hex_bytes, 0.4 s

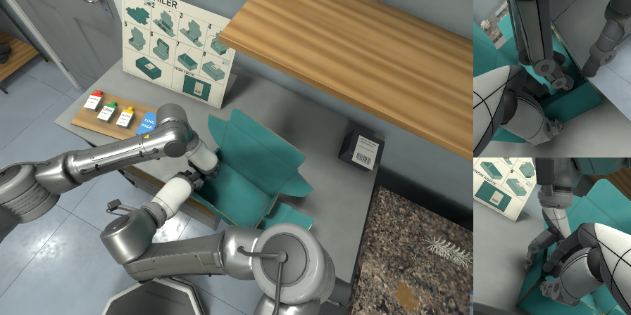R -66 654 188, 26 91 33, 57 -42 70, 14, tips 16 36 134, 24 66 134, 6 66 135, -11 63 131. L -32 710 252, -6 99 8, -85 -10 51, 5, tips 17 -42 133, 25 -63 134, 7 -65 134, -11 -66 131. Base. Camera 738, 11 91 40, 99 -12 0

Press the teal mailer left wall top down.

7F97D8849800800800D6C8047EB80E80A810802800800800800800800800800800800800800FFF7F980980C7FE7F18037FD7F1805800800800800800800
